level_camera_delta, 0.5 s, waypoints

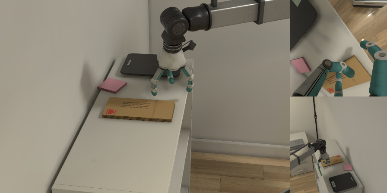R 62 786 1405, -4 97 23, 17 23 -96, 90, tips 0 27 107, 57 33 147, -57 32 147. Camera 842, -1 51 86, 100 2 0

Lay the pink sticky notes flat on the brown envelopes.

R482507482480555500499t500499497i500500500m500500500
